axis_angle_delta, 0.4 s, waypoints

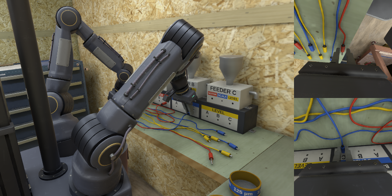R 577 -49 817, 43 1 -90, -2 100 0, 12. L 348 239 807, -7 42 -91, -98 -18 -1, 21. Base. Camera -126 -678 1180, 56 77 -30, 80 -60 -5

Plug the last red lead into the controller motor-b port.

right position: 1.3 0.0 0.2; rotation: -0.06 -1.00 -0.01 1.3; gripper: 0.0
left position: 0.0 0.0 -1.3
base: 0.0 0.0 0.0
